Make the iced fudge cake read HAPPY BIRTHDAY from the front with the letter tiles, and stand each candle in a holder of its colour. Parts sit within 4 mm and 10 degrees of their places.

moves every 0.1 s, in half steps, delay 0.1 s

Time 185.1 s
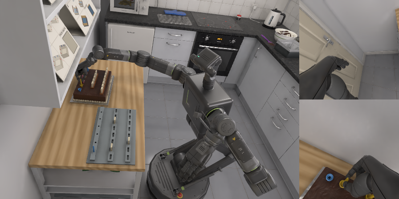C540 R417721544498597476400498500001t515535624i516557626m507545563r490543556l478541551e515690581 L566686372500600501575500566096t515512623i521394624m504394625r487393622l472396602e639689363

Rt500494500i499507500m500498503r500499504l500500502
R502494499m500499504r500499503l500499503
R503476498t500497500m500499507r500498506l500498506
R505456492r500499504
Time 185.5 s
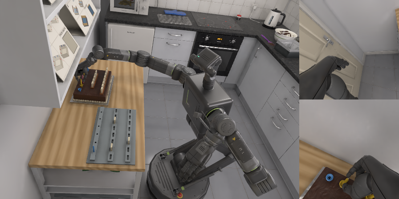C540 R417721544498597476400498500009t515530624i515564626m507544566r490542559l478541553e515690580 L566686372500600501575500566096t515512623i521394624m504394625r487393622l472396602e639689363

R513448471l500500503
R522458444m500500502r500500502l501500502
R531478417501500502500m500500502r500500502e501484494
R536496402m500500502r500500502
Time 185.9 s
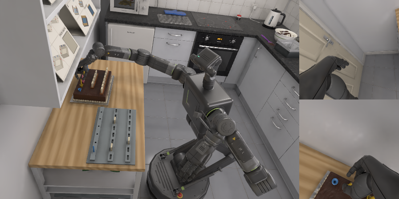C540 R420712533498597476400498500010t515529624i515565626m507543571r490541564l479539558e515685578 L566686372500600501575500566096t515512623i521394624m504394625r487393622l472396602e639689363

R540506395499498503500m499500502r500500502l500500501
R541508392499498503500m499500502l500500501
R542508394
R541506392501500502500
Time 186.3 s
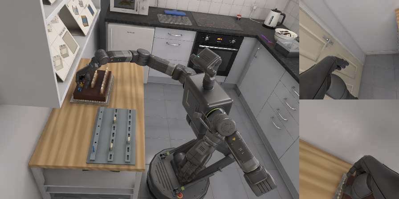C540 R427713515496597476400496499010t515529624i515565626m506543573r490541565l479539559e514685576 L566686372500600501575500566096t515512623i521394624m504394625r487393622l472396602e639689363

R539506393
R539506393501498502500
R541506392501498502500
R540506395
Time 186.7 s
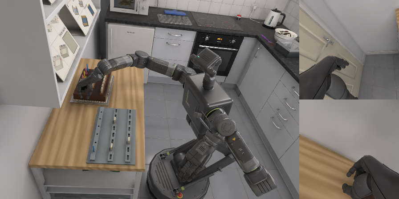C540 R436715490495597477400495499010t515529624i515565626m506543574r490541565l479539559e511684564 L566686371500600501575500566096t515512623i521394624m504394625r487393622l472396602e639689363

R540506395499500503500
R540506395499498503500
R540506395
R540508395501498502500
